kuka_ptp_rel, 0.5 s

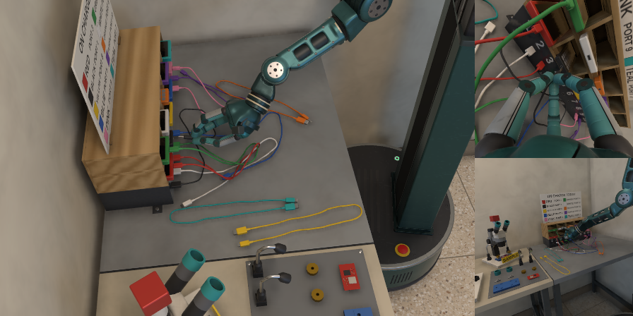R joints -32 6 63 52 -27 17, 516 272 98, 90 24 -37, 40 -79 46, 2, tips 0 -10 157, 6 4 151, -10 6 154. Torso joints 804. Base. Camera 245 1081 1058, 13 -61 -78, -99 -14 -6

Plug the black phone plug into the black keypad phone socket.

PTP_REL {A1 3.77, A2 3.21, A3 4.02, A4 -8.39, A5 -17.02, A6 10.54}
GRIP(0.0)
